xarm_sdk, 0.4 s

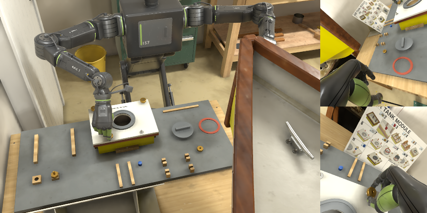R 539 -295 136, 1 1 -100, 98 -21 1, 9, tips 14 30 124, 15 64 125, 7 45 62, -10 43 56, -22 42 51. L 497 295 191, 1 0 -100, -68 73 -1, 22, tips 15 -21 124, 15 -73 125, 7 -43 74, -10 -40 66, -21 -39 60. Base. Camera 1373 -308 1095, -69 18 -70, 25 97 1
right.set_servo_cartesian([538.6, -295.2, 136.0, 179.7, -0.4, 77.9])
right.set_gripper_position(83)
right.move_thumb(13.6, 30.2, 123.8)
right.move_index(15.2, 64.3, 125.3)
right.move_middle(6.5, 44.9, 62.4)
right.move_ring(-10.0, 43.1, 55.6)
right.move_little(-21.8, 41.5, 50.5)
left.set_servo_cartesian([497.3, 295.3, 190.7, -179.6, 0.2, -136.8])
left.set_gripper_position(197)
left.move_thumb(15.3, -20.9, 124.3)
left.move_index(14.9, -73.1, 125.4)
left.move_middle(6.7, -43.1, 74.3)
left.move_ring(-9.7, -40.1, 66.1)
left.move_little(-21.0, -39.4, 59.8)
base.move(0.0, 0.0, 0.0)

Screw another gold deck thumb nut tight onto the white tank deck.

right.set_servo_cartesian([539.1, -294.8, 135.2, 180.1, -0.1, 27.4])
right.set_gripper_position(0)
right.move_thumb(17.5, 42.1, 120.8)
right.move_index(17.1, 50.5, 121.2)
right.move_middle(6.5, 45.0, 62.4)
right.move_ring(-10.1, 43.4, 55.4)
right.move_little(-21.4, 41.5, 50.4)
left.set_servo_cartesian([497.4, 295.7, 190.7, -179.6, 0.1, -136.8])
left.set_gripper_position(194)
left.move_thumb(15.0, -20.2, 124.3)
left.move_index(14.9, -72.8, 125.4)
left.move_middle(6.6, -43.1, 74.5)
left.move_ring(-9.7, -40.6, 65.5)
left.move_little(-20.8, -39.4, 59.9)
